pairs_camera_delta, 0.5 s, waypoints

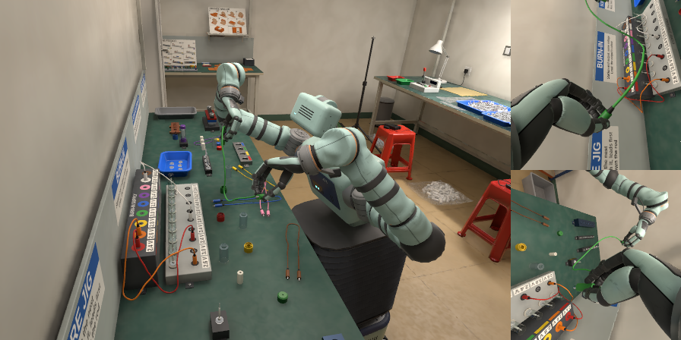R -95 -103 1054, -45 88 13, 56 40 -73, 5, tips 13 30 105, 20 48 105, 5 47 106. L 16 54 767, -53 85 9, 75 51 -41, 6, tips 13 -30 105, 20 -49 105, 6 -49 105. Base. Camera 747, 5 -89 -45

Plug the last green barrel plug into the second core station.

R: position x=+0 y=-1 z=+1 rotation rx=-0.1 ry=+0.0 rz=+0.0 grip=-5 thumb thumb_x=+1 thumb_y=+13 thumb_z=-4 index index_x=-2 index_y=-6 index_z=-2 middle middle_x=-1 middle_y=-7 middle_z=-3 | L: position x=+0 y=-1 z=+1 rotation rx=-0.1 ry=+0.0 rz=-0.1 grip=-6 thumb thumb_x=+1 thumb_y=-17 thumb_z=-7 index index_x=-1 index_y=+9 index_z=-4 middle middle_x=-1 middle_y=+7 middle_z=-3 | base forward=-15 left=+71 turn_left=+6.2
